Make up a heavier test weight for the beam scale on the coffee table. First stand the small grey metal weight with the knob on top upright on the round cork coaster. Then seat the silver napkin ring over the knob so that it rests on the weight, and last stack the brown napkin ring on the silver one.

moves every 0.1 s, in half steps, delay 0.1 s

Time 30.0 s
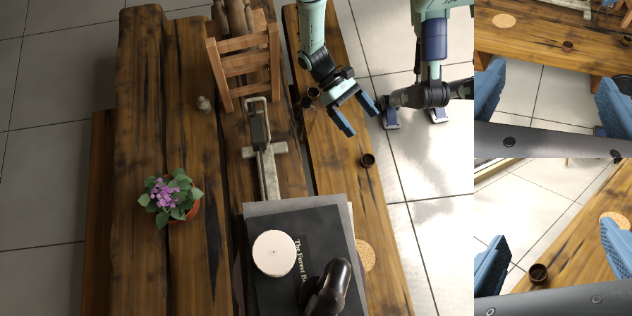C568 R561719356557537426429477434094e530623412 L671699344410542486485500599094e738614393

hold
R502504510498504499500
R504510522499512497500
R505518541497522494500
R506524557495534493500
R504526565493542492500
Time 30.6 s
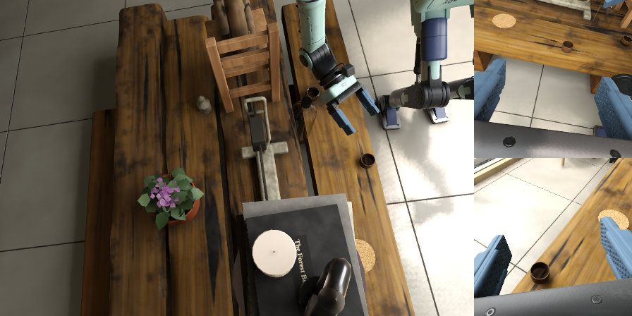C568 R562721360552535422424478439094e528626416 L671699344410542486485500599094e738614393

R502526569493546492500
R497522566493548492500
R494520562493548492500
R491518561493548492500
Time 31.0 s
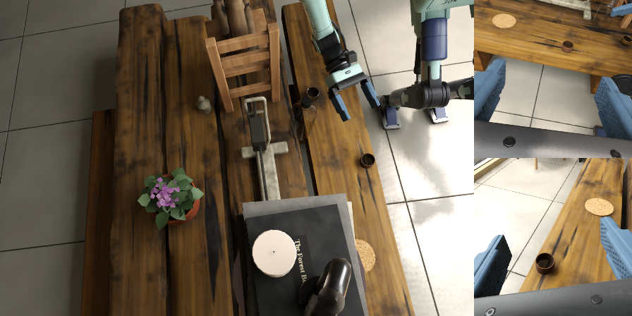C568 R562724369536531412412479457094e525633424 L671699344410542486485500599094e738614393

R487516559493548492500
R483514559492550494500
R481512558492550494500
R479512557494550494500
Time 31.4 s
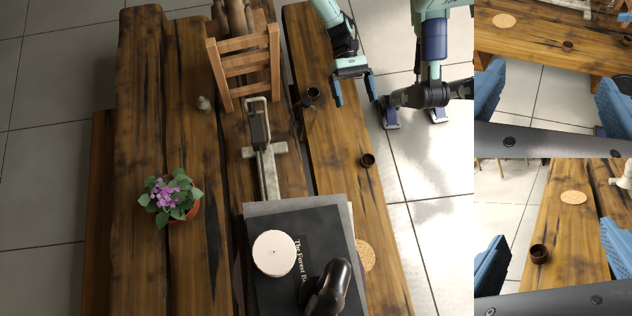C568 R560727380510526404403482485094e523645439 L671699344410542486485500599094e738614393

R475510557494548494492
R471508555494548494500
R468504556494548494494
R467502555494550494500
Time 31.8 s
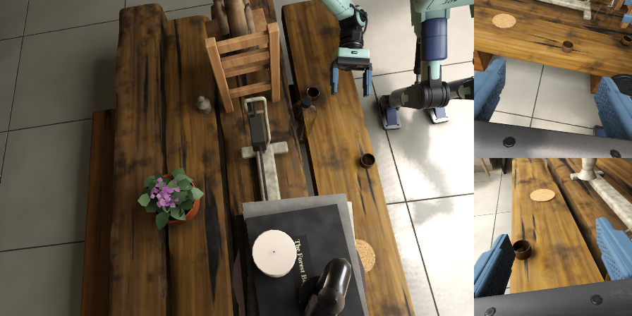C568 R556728388485522404402485511080e525653450 L671699344410542486485500599094e738614393

R462500555496550495494
R459496553496550495500
R457494552496550495496
R453492550496550495500
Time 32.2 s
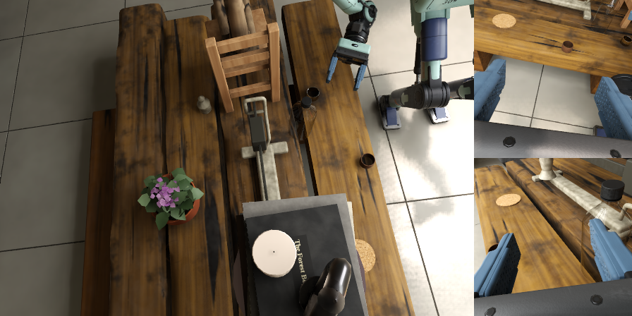C568 R551728396461521410408488537070e527658460 L671699344410542486485500599094e738614393

R452490547496550495500
R449486545496550495500
R445484544497550496500
R445480541497550496500
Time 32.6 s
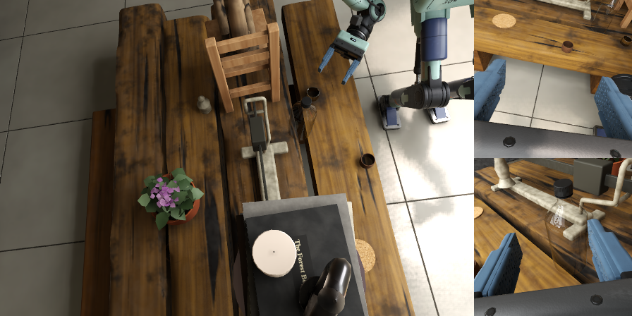C568 R543726404439520423421491561070e530661468 L671699344410542486485500599094e738614393

R444478538497548496500
R440476536497548494500
R439474534497548494500e513498539
R435470529497550494500
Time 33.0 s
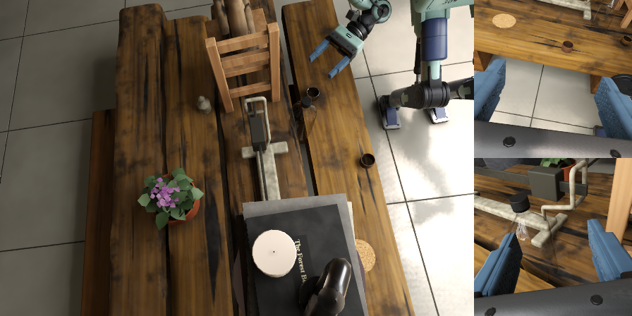C568 R535724409424521439437494577070e532661472 L671699344410542486485500599094e738614393

R432466525497550494500
R429462523497550494500
R423458521497550492500
R426460515497544494500
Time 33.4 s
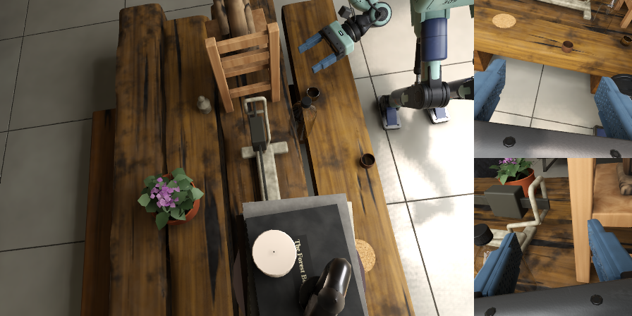C568 R523718414410523464462498592070e533660478 L671699344410542486485500599094e738614393

R435464508497536494500
R450474505497526496500
hold
hold
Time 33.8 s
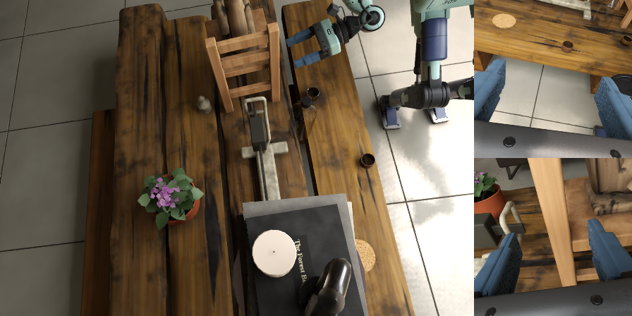C568 R514713415405526481481500598070e533658479 L671699344410542486485500599094e738614393

hold
hold
R498500499
R488502496
R475506496
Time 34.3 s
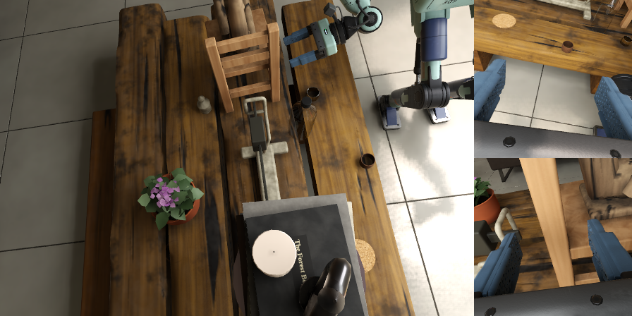C568 R513712415405526483482500598070e533658479 L671699344410542486485500599094e738614393

R455512492
R439516491
R435518490
R439516491e496490498
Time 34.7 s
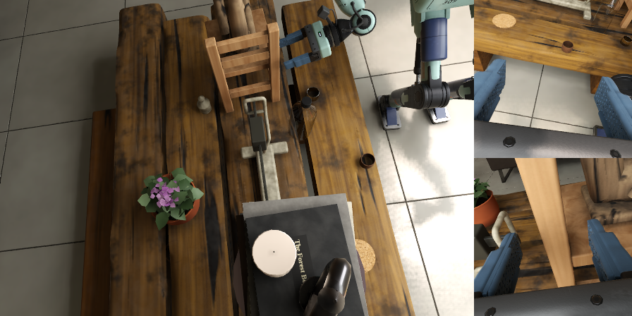C568 R507714415405526483482500598070e532657478 L671699344410542486485500599094e738614393

R452514493e498494499
R463510494
R475506496
hold
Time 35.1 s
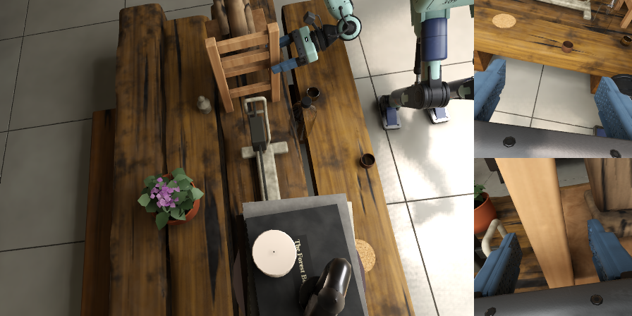C568 R499716413405526483482500598070e532655478 L671699344410542486485500599094e738614393

hold
R500500500500500500460
R500500500500500500460
R500500500500500500460
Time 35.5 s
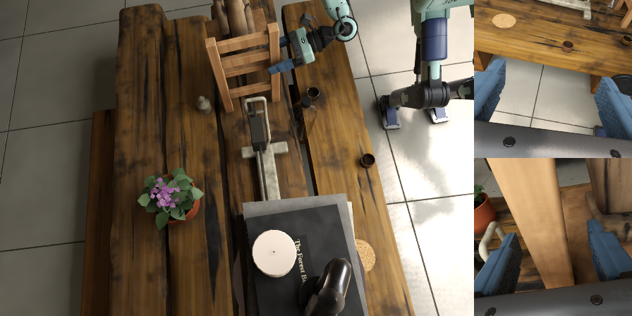C568 R497716413405526483482500598040e532655478 L671699344410542486485500599094e738614393

R500500500500500500466
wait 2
R504500509500496500500
R509500518500490500500
R515500531500484500500
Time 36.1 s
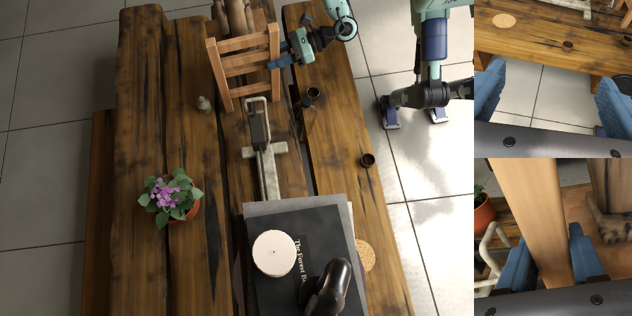C568 R498716413405526481481500598035e532654479 L671699344410542487485500599094e738614393

R519500542500480500500
R520500547500478500500e505450534
R521500550501476498500e499440522
R521500550501476498500e492434507
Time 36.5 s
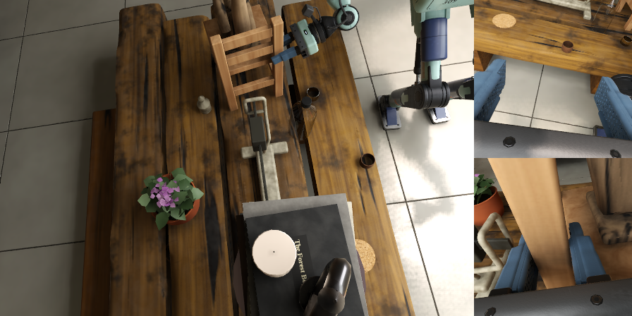C568 R500717418408526472471500596035e533650483 L671699344410542486485500599094e738614393

R521500550501476498500e488432498
R520498544500478500500e487442491
R514498537500482500500e492458494
R509498525500488500500e495470497
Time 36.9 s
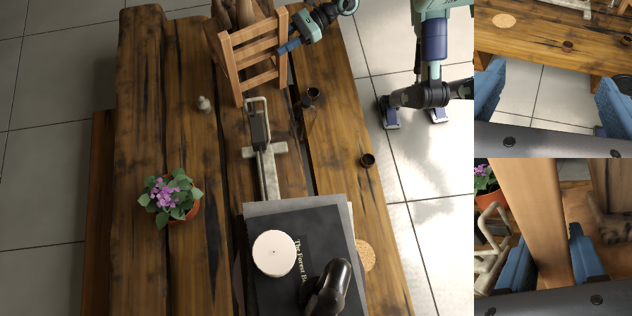C568 R504717426412526460458500591035e531639483 L671700344410542486485500599094e738614393

hold
hold
hold
hold
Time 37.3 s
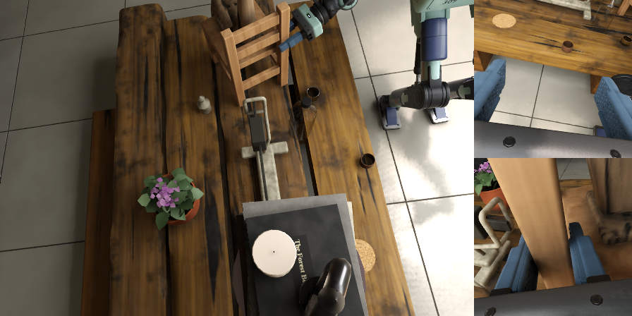C568 R505717428413526457456500590035e531637483 L671699344410542486485500599094e738614393

R497498501500500500536
hold
hold
hold
hold
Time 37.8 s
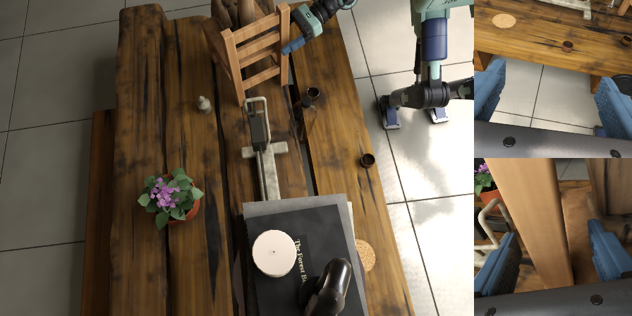C568 R505716428413526457456500590071e531637483 L671699344410542486485500599094e738614393

hold
R517500507e494498490
R533498515500498500500e491500479
R564496525501494498500e486500470
R586496530502490496500e490506477
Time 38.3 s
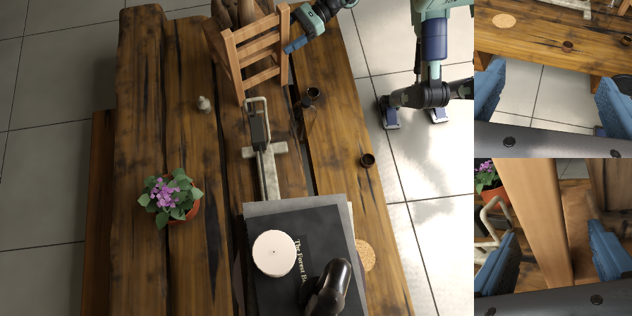C568 R509716430414526457455500589071e530637481 L671699344410542486485500599094e738614393

R602496520504480493500
R605496503507472490500
R593496474508466489500
R578496451508464489500
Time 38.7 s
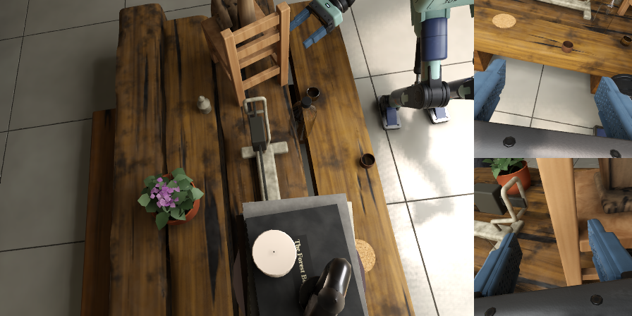C568 R524716431421532447444500583071e528637478 L671699344410542486485500599094e738614393

R554490427508464489500
R537482409511460488500
R517472396513458489500
R503466391514456487496
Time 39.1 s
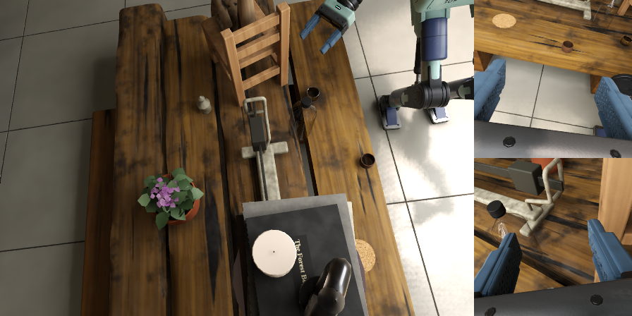C568 R531713419436539434429500570071e525631469 L671699344410542486485500599094e738614393

R493462390514456487500e494376400
R485460391515456488496e509368401
R478458391516456491500
R475458394516456491496
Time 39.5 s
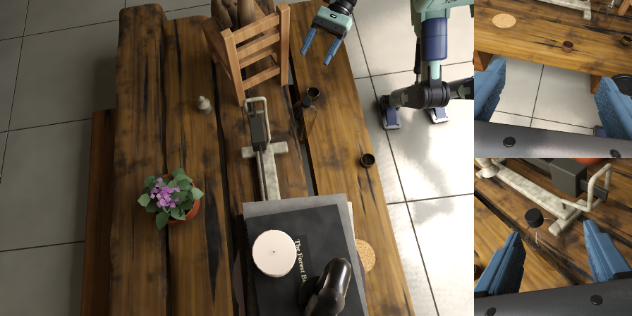C568 R530708402455548425414500551063e525612453 L671699344410542486485500599094e738614393

R472458395517456493500
R468460397517456493500
R468462397519456494500
R466464398518456496500
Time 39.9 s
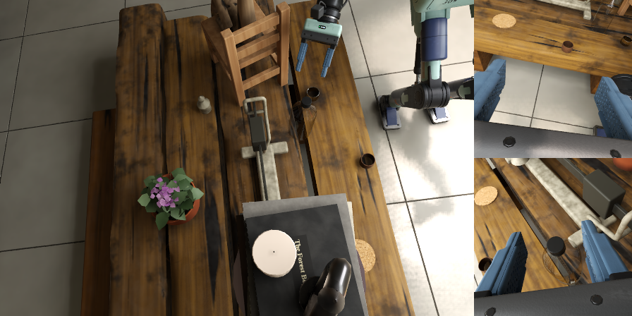C568 R525701385476556421404500530059e532594440 L671699344410542486485500599094e738614393

R465466400518456496500
R462468401519456499500e526468468
R459472402519456499500e516484470
R458474401521456500500
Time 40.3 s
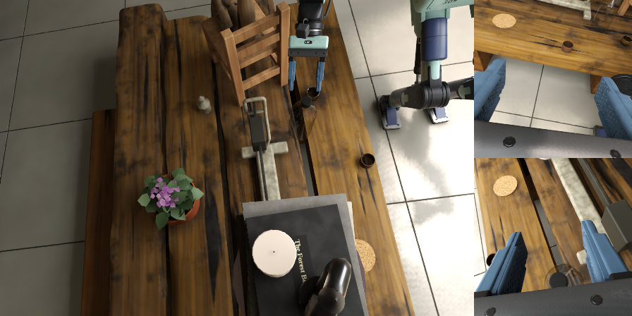C568 R520696370496564423400500506059e536588433 L671699344410542486485500599094e738614393

R457482402520458501500
R457488405519460503500
R464498418516466504500
R473504436512472502500
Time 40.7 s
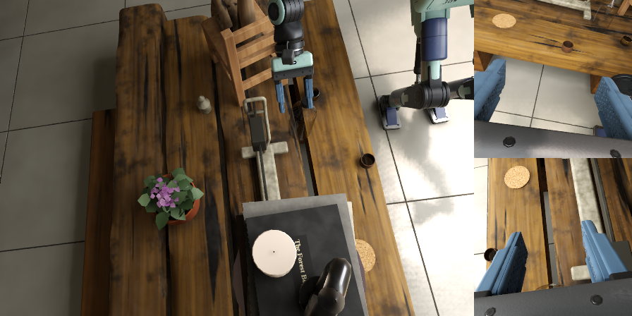C568 R513694355511571431401500484059e537590425 L671699344410542486485500599094e738614393

R485506460509482500500
hold
hold
hold
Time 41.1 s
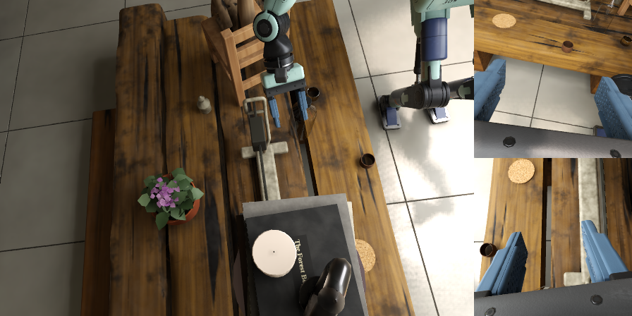C568 R511695350516574435403500476059e537593420 L671699344410542486485500599094e738614393

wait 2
R498502499
R479504498501508503500
R446510496502524505500
R400514497503544508500
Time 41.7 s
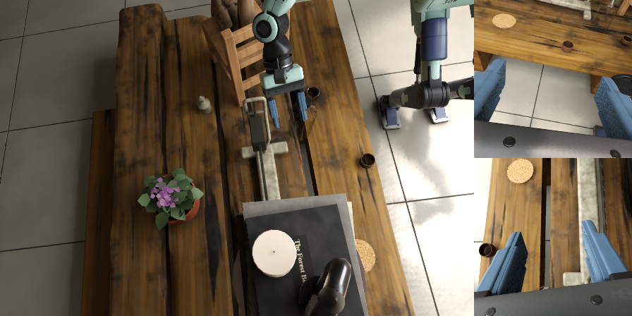C568 R509695349514574434402499479059e536594420 L671699344410542486485500599094e738614393

R353520504503566511500
R309524519504586514500
R276526542504606514500e481550490
R255524574504622514500e481558485
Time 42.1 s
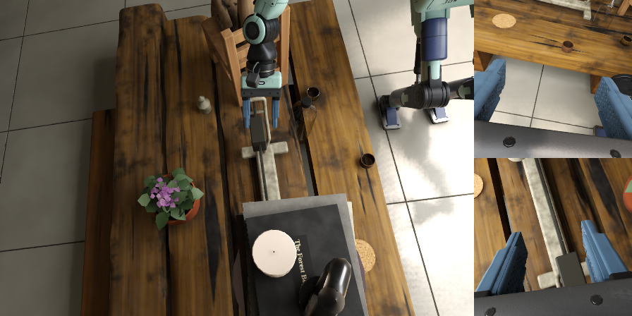C568 R484699351483576437402494518059e534599419 L671699344410542486485500599094e738614393

R253522607502634513500e480566483
R268520640502644510500e480572483
R299520663498648508500e482576483
R339520677495650504500e486580479
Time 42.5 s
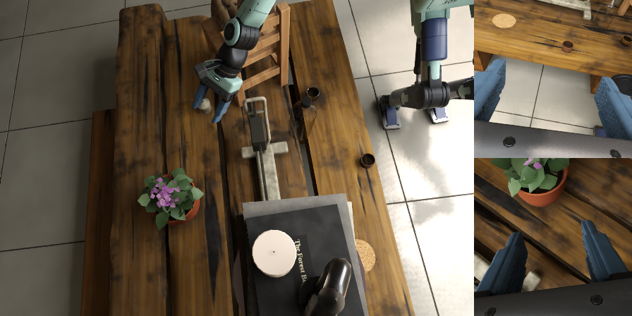C568 R448702369442574466439489578059e531610417 L671699344410542486485500599094e738614393

R382520675492646503500e491584475
R428520661488638501500e495580479
R472524639487628500500e500576479
R505526611486614497500e500570482
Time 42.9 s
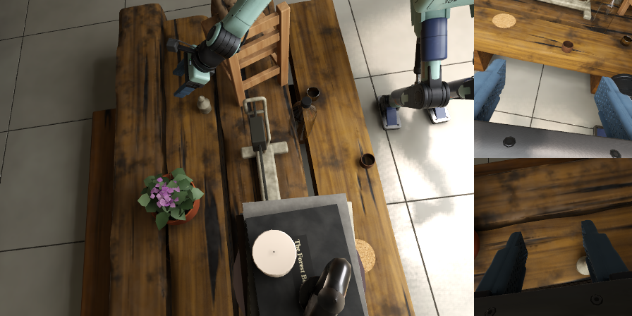C568 R433705392432573506500492600059e529619415 L671700344410542486485500599094e738614393

R526528584485600494500e503564481
R537526558488582493500e504556484
R542524536489564492500e504546488 Le498500499
R537522520492546494500e503538490
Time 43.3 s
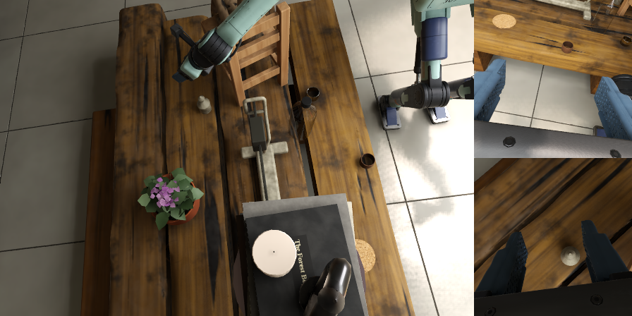C568 R437710406447577535554499584059e530631412 L671700344410542487485500599094e738614393

R526512511494530494500
R513506505
hold
hold
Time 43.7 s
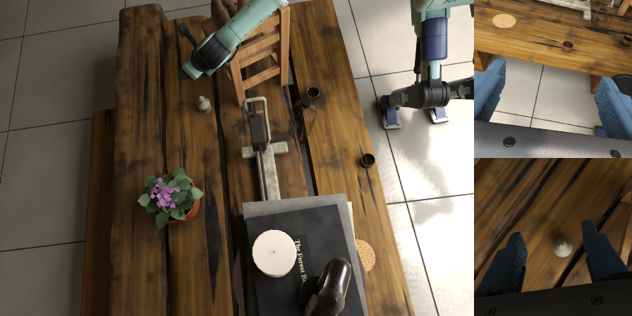C568 R440711407453579539565500576059e530634411 L671699344410542487485500599094e738614393

hold
hold
R500500500e501500498 L500502500e501502503
R500508500e501504503 L500508500
R500522500e497520505 L500522500e500522500
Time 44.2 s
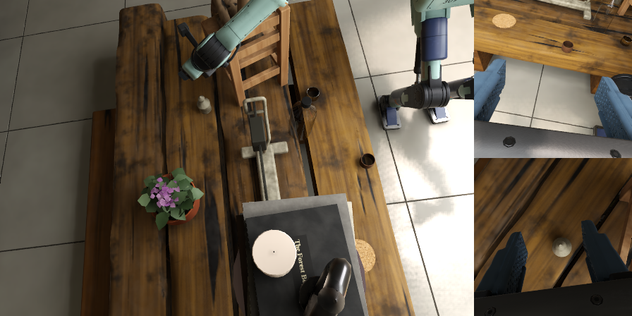C568 R440711408453579540565500576059e530634411 L671700344410542486485500599094e738614393

R500538500e495538509 L500538500e499536497
R500554500e495556509 L500556500e497550494
R500560500e496558507 L500562500e497556492
R500558500e498554504 L500558500e498554495
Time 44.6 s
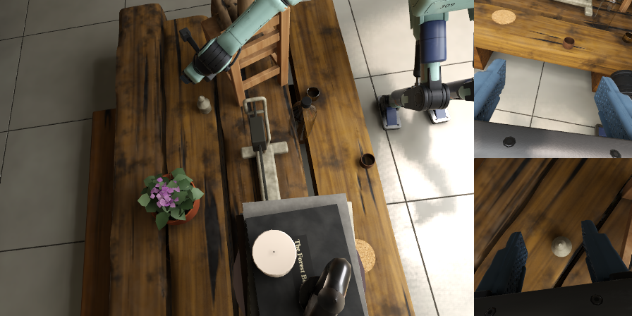C568 R440717407454579540565500576059e529638412 L671706344410542487485500599094e738619393

R498554499e497552501 L500556500e498552495
R499552497e498550499 L500552500e500550496
R501548498e498546499 L500548500e499548497
R500548500502500501500e498544499 L498548499e500546496
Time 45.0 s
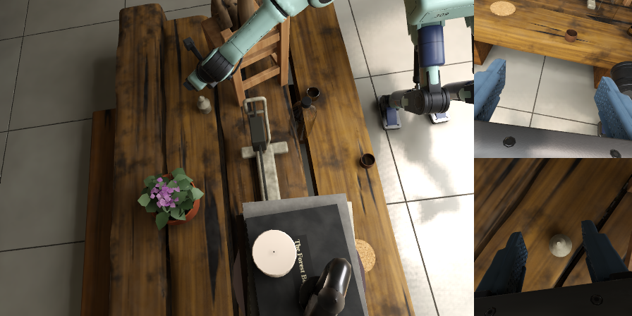C568 R440727407453579540565500576059e529649413 L671715344410542487485500599094e738629391

R500550500e498546499 L501550498e500548496
R500558500e496552498 L501556498e501552494
R499558497500500500500e496552498 L501558498e501554494
R501560498e496552498 L500558500e502554492
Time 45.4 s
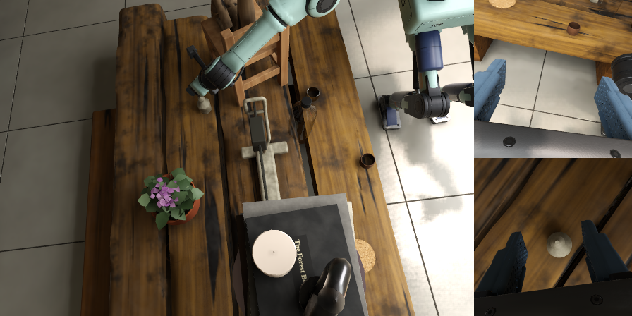C568 R440735407453579540565499576059e529656412 L671724344410542487485500599094e738637391

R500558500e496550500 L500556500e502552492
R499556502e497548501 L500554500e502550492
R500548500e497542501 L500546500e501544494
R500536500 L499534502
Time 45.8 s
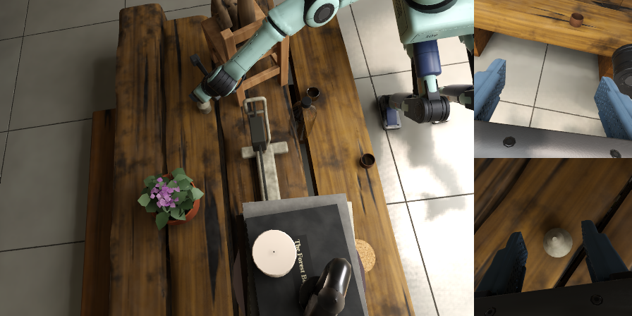C568 R440744407453579540565500576059e528664412 L671732344410542486485500599094e738645389

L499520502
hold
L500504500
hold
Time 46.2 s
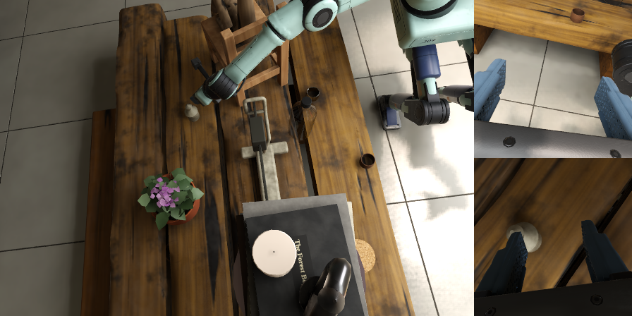C568 R440746407453579540565500576059e528666412 L671735344410542486485500599094e739647389

R500502500
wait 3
R497502496500496500500
R491506491499486502500
R483510482501474503500e505496487
R472512476502464505500e509496482
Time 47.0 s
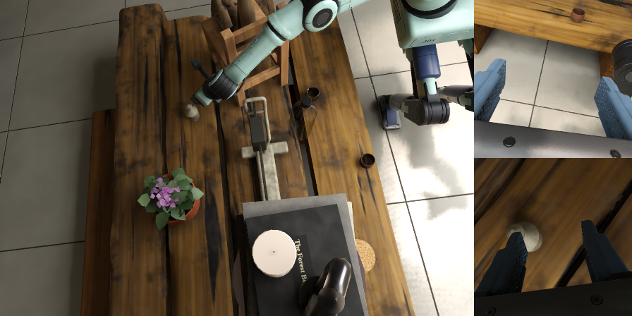C568 R439747407452579538562500578059e528666412 L671735344410542486485500599094e739647389

R464506470505456507500e511500474
R458496469505454512500e512498473
R458488469507454513500e511496474
R460482472506460514500e510496476
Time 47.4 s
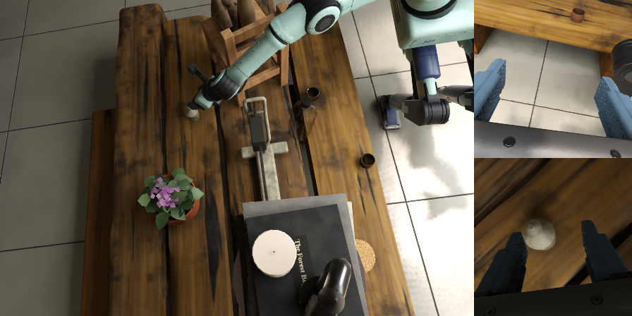C568 R435748403443577530546500589059e529666409 L671735344410542486485500599094e739647389

R468480479505470512500e509496482
R481486490503482508500
R490492493
R496498498
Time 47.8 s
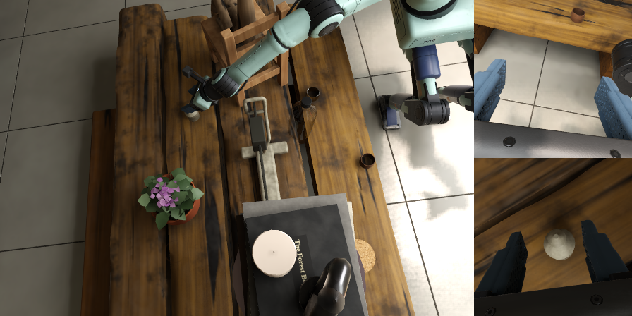C568 R429745399433572520528500596059e531665406 L671735344410542486485500599094e739647389

hold
hold
R500504500
R495516504
R491530509
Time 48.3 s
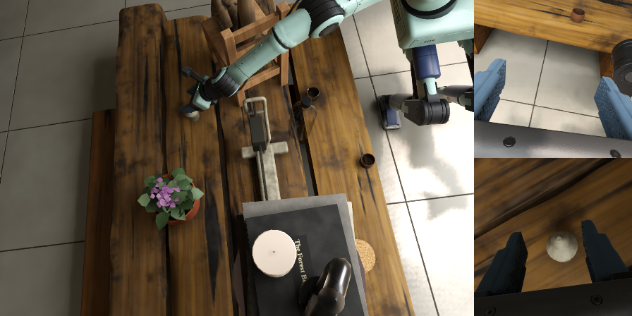C568 R429745399433571519528500596059e531666406 L671735344410542486485500599094e739647389

R485548510
R481556510
R484554509
R487544507
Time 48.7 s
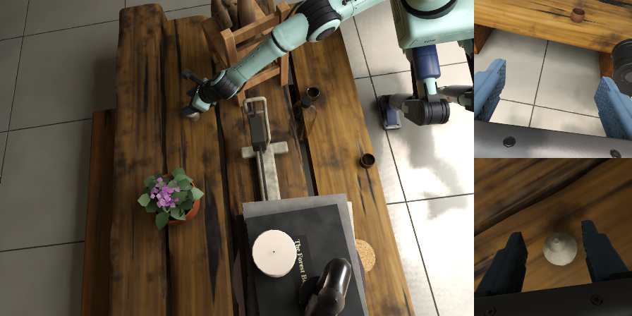C568 R427751400433571519528500596059e530673409 L671735344410542486485500599094e739647389

R493528505
hold
hold
R500502500500500500460
